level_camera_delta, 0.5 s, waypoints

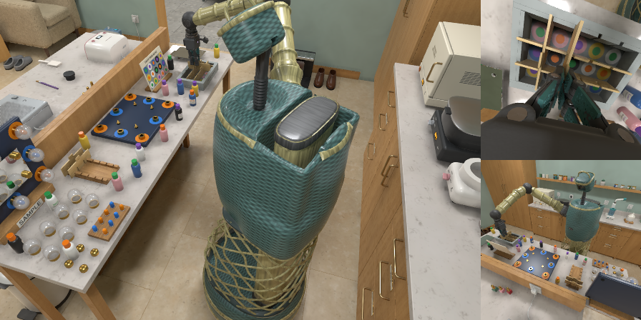R -235 929 1728, 3 100 -1, -28 0 -96, 3. Base. Camera 1015, 2 70 71, 100 -2 0

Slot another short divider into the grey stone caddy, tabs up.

R502524499502500504497 B500500500
